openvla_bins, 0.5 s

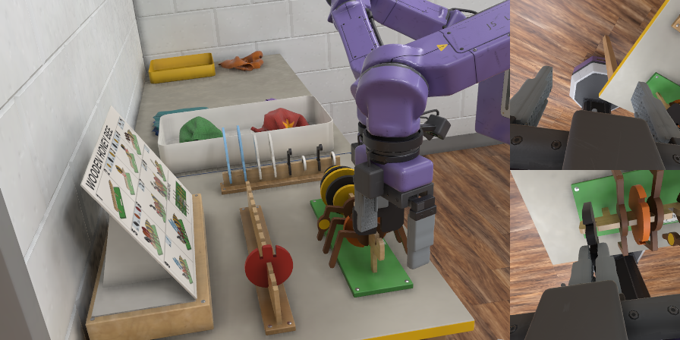R 230 54 1005, 10 90 43, -13 -41 90, 8. L 180 89 713, 10 90 42, -43 -35 83, 94. Base. Camera 688, -10 -90 -42

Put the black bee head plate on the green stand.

128 131 130 128 128 128 1 128 128 128 128 128 128 255 128 128 128
